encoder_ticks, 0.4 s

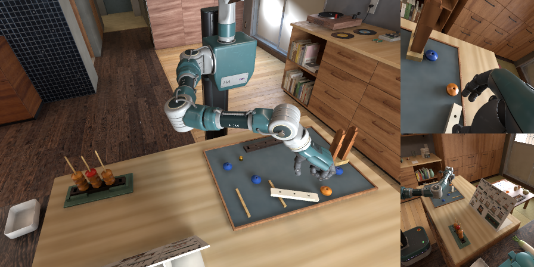R joints 85 25 -74 74 89 -65 -13, 649 23 901, 0 1 -100, 52 86 1, 46, tips 15 16 125, 23 77 126, 7 77 126, -10 40 66, -21 39 60. Torso joints 559. Base. Camera 980 -398 1444, -74 20 -64, 30 95 -6
3010,2332,1207,2886,3061,1310,1903,46,15,16,125,23,77,126,7,77,126,-10,40,66,-21,39,60,559,0,0,2048

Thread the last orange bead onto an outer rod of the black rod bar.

2988,2200,1218,2719,3077,1323,1774,46,15,16,125,23,78,126,7,76,126,-10,40,65,-21,39,60,559,0,0,2048
